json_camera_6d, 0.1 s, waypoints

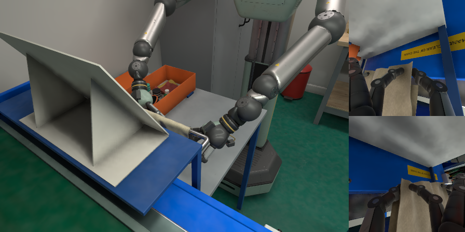R -117 48 855, 10 97 -21, 100 -9 3, 8, tips 0 -14 145, 23 100 131, 0 12 146, -23 100 131. L 49 127 755, -72 64 27, 23 59 -78, 12, tips 0 17 145, 23 -101 131, 0 -13 147, -23 -101 131. Base. Camera 711, -5 -79 -61
{"right": {"position": [-0.117, 0.048, 0.855], "rotation": [-0.011, 0.217, 0.976, 0.995, -0.091, 0.031], "gripper": 0.008, "thumb": [0.000, -0.014, 0.145], "index": [0.023, 0.100, 0.131], "middle": [0.000, 0.012, 0.146], "ring": [-0.023, 0.100, 0.131]}, "left": {"position": [0.049, 0.127, 0.755], "rotation": [0.658, 0.493, 0.569, 0.228, 0.589, -0.775], "gripper": 0.012, "thumb": [0.000, 0.017, 0.145], "index": [0.023, -0.101, 0.131], "middle": [0.000, -0.013, 0.147], "ring": [-0.023, -0.101, 0.131]}, "base": [0.000, 0.000, 0.000]}

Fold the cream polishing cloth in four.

{"right": {"position": [-0.117, 0.048, 0.855], "rotation": [-0.011, 0.217, 0.976, 0.995, -0.091, 0.031], "gripper": 0.000, "thumb": [0.000, -0.007, 0.142], "index": [0.023, 0.099, 0.132], "middle": [0.000, 0.002, 0.142], "ring": [-0.023, 0.099, 0.132]}, "left": {"position": [0.049, 0.127, 0.755], "rotation": [0.658, 0.493, 0.569, 0.228, 0.589, -0.775], "gripper": 0.006, "thumb": [0.000, 0.012, 0.145], "index": [0.023, -0.103, 0.129], "middle": [0.000, -0.011, 0.146], "ring": [-0.023, -0.103, 0.129]}, "base": [0.000, 0.000, 0.000]}
